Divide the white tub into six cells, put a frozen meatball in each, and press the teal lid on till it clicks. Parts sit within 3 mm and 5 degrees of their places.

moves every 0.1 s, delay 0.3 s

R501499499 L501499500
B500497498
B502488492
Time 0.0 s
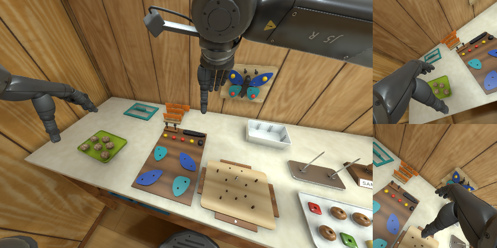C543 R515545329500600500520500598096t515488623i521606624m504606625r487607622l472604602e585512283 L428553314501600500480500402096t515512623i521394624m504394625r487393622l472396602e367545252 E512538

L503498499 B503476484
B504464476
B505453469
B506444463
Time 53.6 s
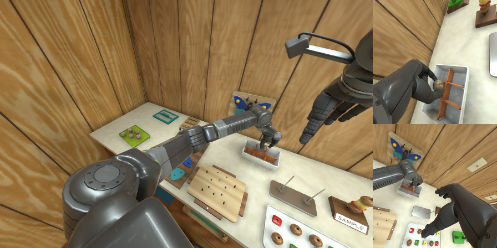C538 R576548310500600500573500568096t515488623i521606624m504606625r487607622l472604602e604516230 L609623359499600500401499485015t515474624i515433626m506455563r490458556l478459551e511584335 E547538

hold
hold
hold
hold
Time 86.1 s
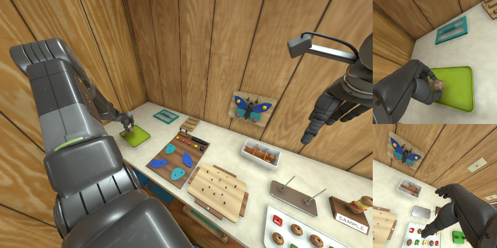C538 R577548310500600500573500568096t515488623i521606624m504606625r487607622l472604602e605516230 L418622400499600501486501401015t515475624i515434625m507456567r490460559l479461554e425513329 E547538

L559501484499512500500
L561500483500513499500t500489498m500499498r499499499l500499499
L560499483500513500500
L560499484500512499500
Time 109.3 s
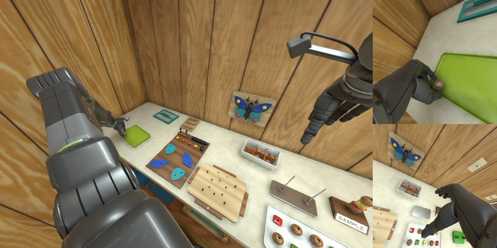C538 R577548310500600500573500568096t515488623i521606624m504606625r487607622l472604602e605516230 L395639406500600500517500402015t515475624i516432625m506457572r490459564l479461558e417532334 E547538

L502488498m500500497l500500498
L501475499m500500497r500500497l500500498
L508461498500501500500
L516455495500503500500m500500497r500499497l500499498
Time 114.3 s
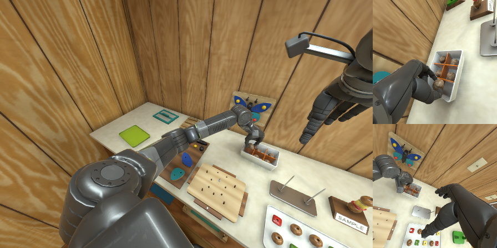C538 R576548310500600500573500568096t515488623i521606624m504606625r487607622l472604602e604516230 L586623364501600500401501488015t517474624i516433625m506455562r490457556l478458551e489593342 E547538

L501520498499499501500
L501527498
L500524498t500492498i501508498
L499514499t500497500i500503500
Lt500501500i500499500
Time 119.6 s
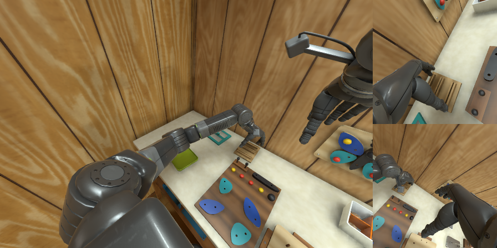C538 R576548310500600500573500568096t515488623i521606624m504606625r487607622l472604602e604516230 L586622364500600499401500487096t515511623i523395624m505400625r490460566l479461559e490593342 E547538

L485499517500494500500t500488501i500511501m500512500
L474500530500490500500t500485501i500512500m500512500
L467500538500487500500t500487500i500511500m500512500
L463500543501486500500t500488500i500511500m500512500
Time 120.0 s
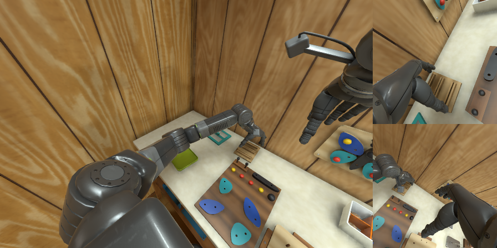C538 R576548310500600500573500568096t515488623i521606624m504606625r487607622l472604602e604516230 L585622366500600499401500485091t515508624i523402626m506403625r490460566l479461559e488593343 E547538

L463500545501485500500t500487500i500511500m500512500
L463501545501485500500t500487500i500511500m500512500
L464502544500485500500t500489500i500512500m500512500
L464505543500486500500t500491500i500512500m500505500
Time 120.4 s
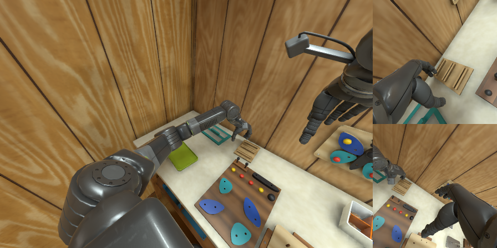C538 R576548310500600500573500568096t515488623i521606624m504606625r487607622l472604602e604516230 L572623381500600500405500468060t515492624i523415626m506417625r490460566l479461559e478592345 E547538

L465509542501486500500t500492500i500506500m500505500
L469511536501487501500t500497500i500504500m500503500
L476509528501490500500t500497500
L486504516501494500500t500497499i500504499m500502499
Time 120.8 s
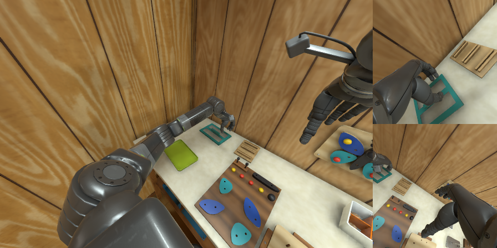C538 R577548310500600500573500568096t515488623i521606624m504606625r487607622l472604602e604516230 L557625399500600499414500449034t515478624i523430626m506429625r490460566l479461559e471591347 E547538

L494501506t500500499i500501500m500501500
Lt500499500
hold
Lt500500501
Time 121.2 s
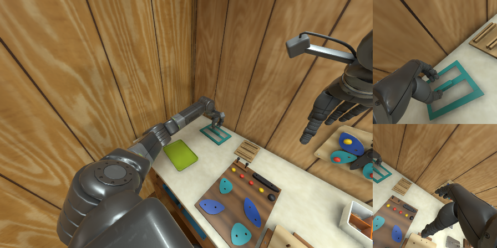C538 R577548310500600500573500568096t515488623i521606624m504606625r487607622l472604602e604516230 L549628410500600500421500439026t515474624i523433625m506432625r490460566l479461559e470591347 E547538

hold
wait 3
L502509499499500500500
L503520499t500496500i500504500m500503500
L502527499t500494500i500506500m500505500
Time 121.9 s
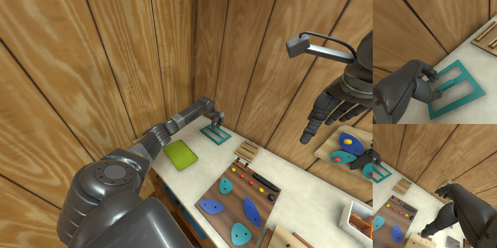C538 R577548310500600500573500568096t515488623i521606624m504606625r487607622l472604602e604516230 L549628410500600500421500439027t515474625i523432626m506432625r490460566l479461559e469591347 E547538

L500523499t500494500i500506500m500505500
L500514499t500495500i500506500m500505500
Lt500495500i500506500m500505500
Lt500495500i500506500m500505500
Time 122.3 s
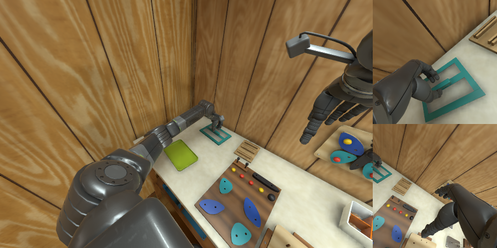C538 R577548310500600500573500568096t515488623i521606624m504606625r487607622l472604602e604516230 L550637410500600499421499439019t515470625i523437626m506436625r490460566l479461559e471594345 E547538

Lt500500499i500502500m500505500
Lt500494498i500504498m500502499
Lt501483495i499508497m500505497r500500498l500500498
Lt503474490i498512495m500509495r500500497l501500497
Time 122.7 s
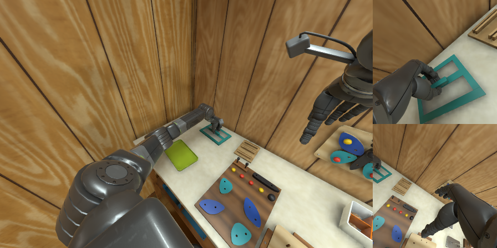C538 R577548310500600500573500568096t515488623i521606624m504606625r487607622l472604602e604516230 L550639410500600499421500439011t515467625i524441626m506441626r490460566l479461559e472594345 E547538

Lt503472489i497513495m499511494
Li497514494m499512494r500500497l501499497
Lr500500497
Ll500500498
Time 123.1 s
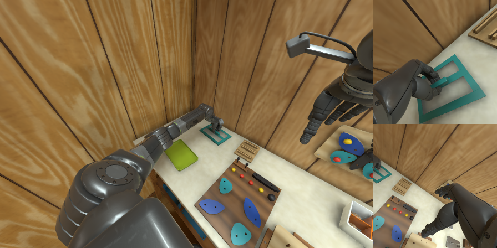C538 R577548310500600500573500568096t515488623i521606624m504606625r487607622l472604602e604516230 L550639410500600499421500439009t515465624i524442626m507441625r490460564l479461557e472594345 E547538

L500493498i497514495r500500497l500500498
L500482498
L500469499t504474489r500499497l500499498
L500459499e497484508
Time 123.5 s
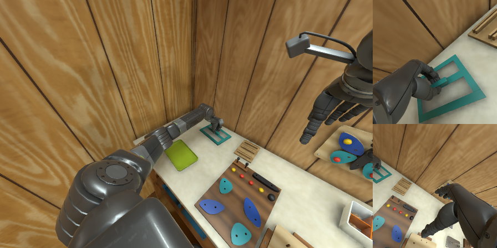C538 R577548310500600500573500568096t515488623i521606624m504606625r487607622l472604602e604516230 L550639410500600499421500439008t515465624i524443625m506442625r491460561l479460555e471594345 E547538

L500459499
L500465499r499499499l500499498
L501478498
L500488498
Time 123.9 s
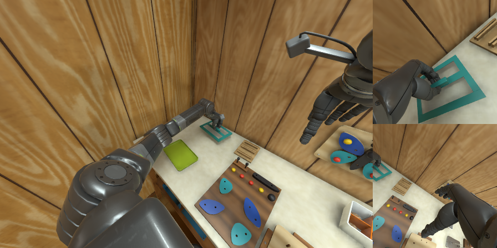C538 R577548310500600500573500568096t515488623i521606624m504606625r487607622l472604602e604516230 L550627410500600500421500439008t515465624i524442626m506442625r491459558l479459552e470589348 E547538

Lr500499499
hold
L500498499
hold
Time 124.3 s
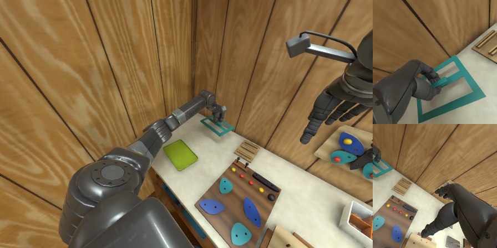C538 R577548310500600500573500568096t515488623i521606624m504606625r487607622l472604602e604516230 L550620410500600499421500439008t515465624i524442626m506442625r490458557l478458551e470587349 E547538

B499495498
B498486495
B496476491
B494466487
B491457484
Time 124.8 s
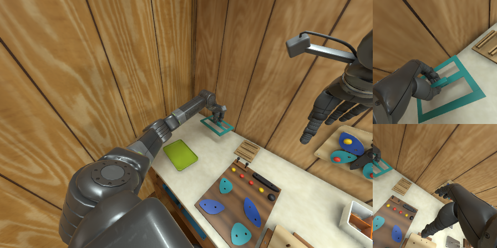C538 R577548310500600499573500568096t515488623i521606624m504606625r487607622l472604602e606516227 L550620410500600499421500439008t515465624i524442626m506442625r490458556l478458551e472587347 E547538

B490448481
B489442478
B488437476
B486434474
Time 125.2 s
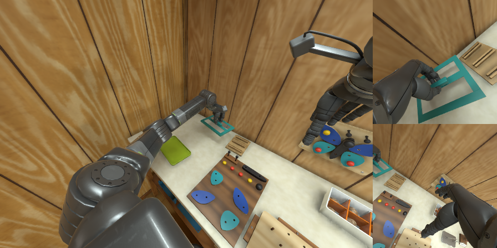C538 R577548309500600500573500568096t515488623i521606624m504606625r487607622l472604602e607516224 L551620409500600499421500439008t515465624i524442626m506442625r490458556l478458551e473587345 E547538

B486431473
B486430473
B486430474
B486431474
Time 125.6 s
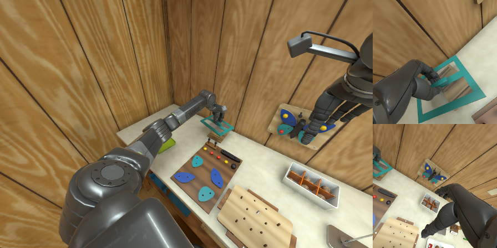C538 R577548309500600500573500568096t515488623i521606624m504606625r487607622l472604602e606516225 L550620409500600499421499439008t515465624i524442626m506442625r490458556l478458551e474587345 E547538

Lt505474489i497515493r500499500 B488436475
B489440477
B490447480
B491454483
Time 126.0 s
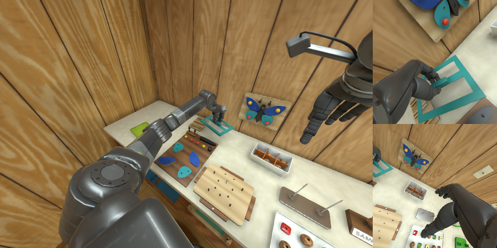C538 R576548310500600500573500568096t515488623i521606624m504606625r487607622l472604602e606516226 L550620410500600500421500439008t515465624i524442626m506442625r490458556l478458551e473587346 E547538

B493463485
B494472489
B496482493
B498492497
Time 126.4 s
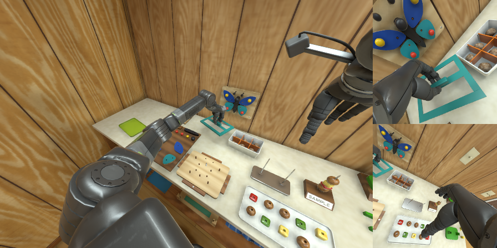C538 R576548310500600500573500568096t515488623i521606624m504606625r487607622l472604602e604516229 L549619410500600500421500439008t516465624i525443625m506442625r490457556l478458551e471587348 E547538

hold
hold
hold
hold
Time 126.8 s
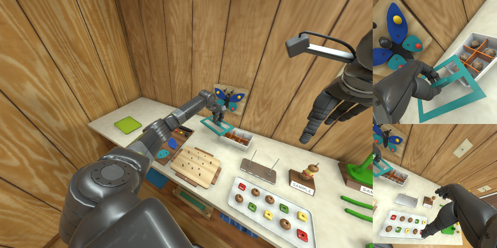C538 R576548310500600500573500568096t515488623i521606624m504606625r487607622l472604602e603516231 L550619411500600500421500439008t516465624i525443625m506442625r490457556l478458551e470587350 E547538

hold
hold
hold
hold
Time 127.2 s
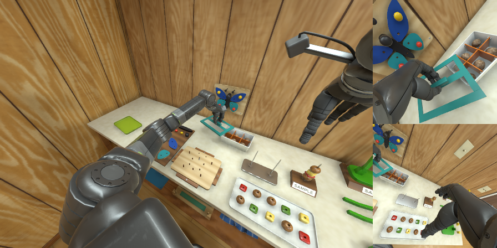C538 R577548310500600500573500568096t515488623i521606624m504606625r487607622l472604602e605516229 L550620410500600499421500439008t516465624i525443625m506442625r490457556l478458551e471587348 E547538

L509498494500497500500
R500499498 L521498488500494500500
L535497481500491500500
L542497478501489500500
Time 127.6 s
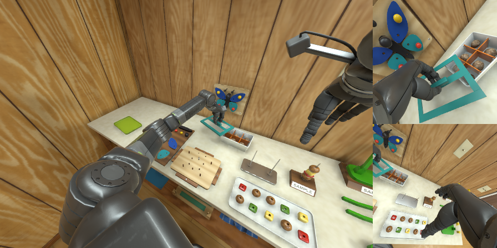C538 R577548310500600500573500568096t515488623i521606624m504606625r487607622l472604602e604516230 L550620410500600499421500439008t516465624i525443625m506442625r490457556l478458551e471587349 E547538

L545498476501488500500
L543498477501488500500
L535498481501490500500
L525498486500492500500
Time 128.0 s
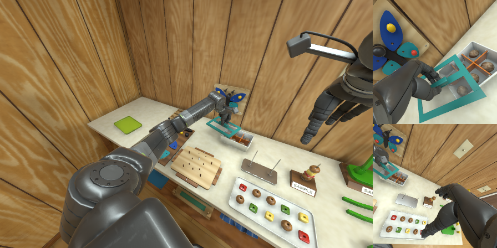C538 R577548310500600500573500568096t515488623i521606624m504606625r487607622l472604602e604516229 L564620403500600500430500429008t516465624i525443625m506442625r490457556l478458551e482588347 E547538

L513498492
hold
hold
hold
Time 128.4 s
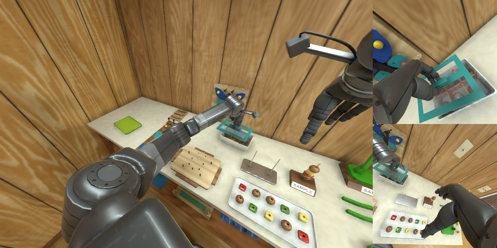C538 R576548310500600500573500568096t515488623i521606624m504606625r487607622l472604602e604516230 L577619397500600500440500420008t516465624i525443625m506442625r490457556l478458551e492588344 E547538

L503505489501498500500
L505511481501496500500t506474489i495516494
L505513482501497500500
L502509493
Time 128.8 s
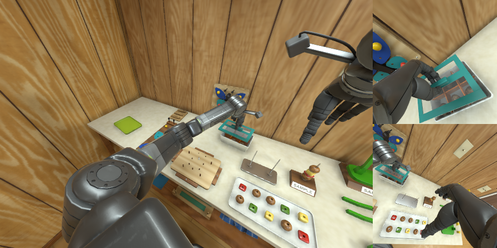C538 R576548310500600500573500568096t515488623i521606624m504606625r487607622l472604602e604516230 L577619396500600500440500420008t516465624i525443625m506442625r490457556l478458551e493588344 E547538

L500509498
L499509499
L499509499t503474489
L499510499
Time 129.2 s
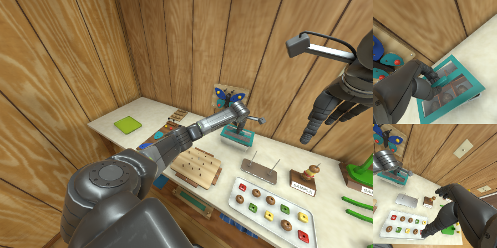C538 R576548310500600500573500568096t515488623i521606624m504606625r487607622l472604602e604516230 L579625392500600501443501418008t517465624i523441626m506443625r490457556l478458551e492592342 E547538

L499511499
hold
Lt502474489m499510495
hold
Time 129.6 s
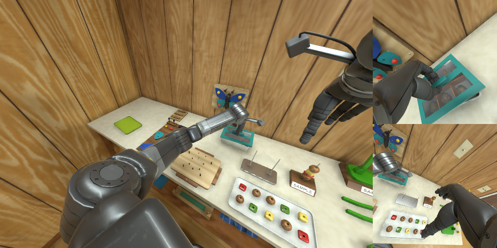C538 R577548310500600500573500568096t515488623i521606624m504606625r487607622l472604602e605516231 L579626392501600501443502418008t517465624i523442626m506443625r490457556l478458551e493592342 E547538

Lt501474489i498515494
L499507499
L499501499
L499494501
L498487503
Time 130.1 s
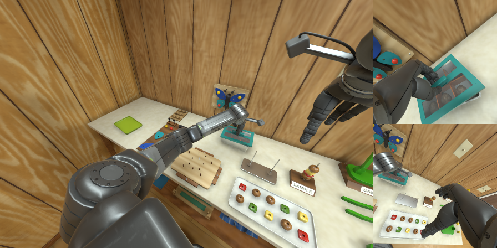C538 R577548310500600500573500568096t515488623i521606624m504606625r487607622l472604602e605516231 L579626392501600501443501418008t517465624i523442626m505443625r490457556l478458551e493592342 E547538

L498482507
L497481509
L497486509
hold
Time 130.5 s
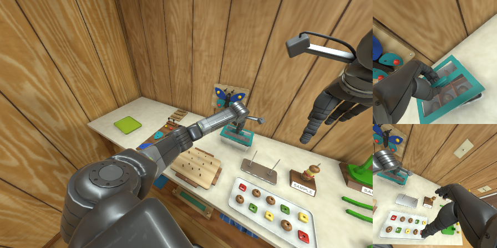C538 R576548310500600500573500568096t515488623i521606624m504606625r487607622l472604602e604516230 L578622393500600501443500418008t516465624i523442626m505443625r490457556l478458551e493590342 E547538

hold
hold
hold
L502505489500507498500
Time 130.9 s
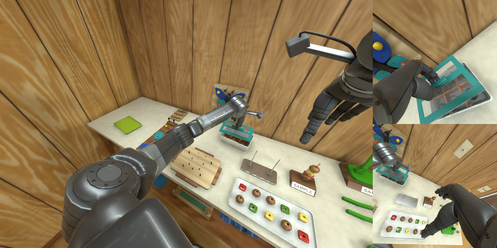C538 R576548310500600500573500568096t515488623i521606624m504606625r487607622l472604602e604516230 L578619396500600501443500418008t516465624i523442626m505443625r490457556l478458551e494588343 E547538

L503511482499513496500e485510500
L502513484499511496500
L500509493
L500508497
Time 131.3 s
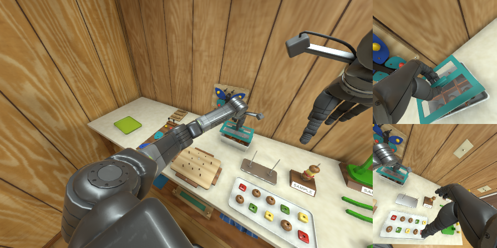C538 R576548310500600500573500568096t515488623i521606624m504606625r487607622l472604602e604516230 L579622393502600500436501423008t516465624i523442626m505443625r490457556l478458551e491590343 E547538

L500508499t504474489
L501509498
L500509499
hold
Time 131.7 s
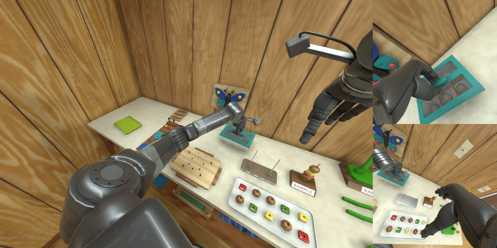C538 R576548310500600500573500568096t515488623i521606624m504606625r487607622l472604602e604516230 L579626391504600499433502426008t516465624i523442626m505443625r490457556l478458551e489593343 E547538

hold
hold
L500505498
hold
